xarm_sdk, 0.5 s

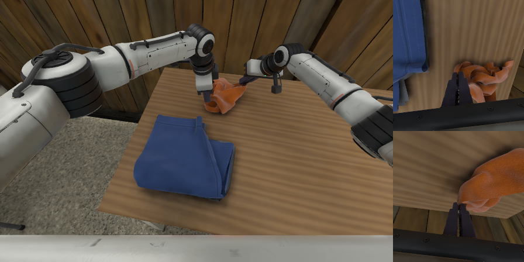R 749 -205 838, 56 24 -80, -13 97 19, 5. L 628 -42 853, 23 -14 -96, 97 3 23, 3. Base. Head 0 55. Camera 143 0 1313, 58 0 -81, 0 -100 0
right.set_servo_cartesian([748.7, -204.7, 837.5, 166.4, 35.0, 180.0])
right.set_gripper_position(33)
left.set_servo_cartesian([628.2, -42.3, 852.8, 166.7, 8.2, 89.7])
left.set_gripper_position(20)
base.move(0.0, 0.0, 0.0)
head.move(0.0, 54.6)

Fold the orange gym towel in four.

right.set_servo_cartesian([729.7, -227.4, 892.0, 170.5, 35.9, 182.8])
right.set_gripper_position(18)
left.set_servo_cartesian([630.1, -52.7, 904.5, 166.8, 11.1, 95.9])
left.set_gripper_position(17)
base.move(-0.1, 0.0, 0.0)
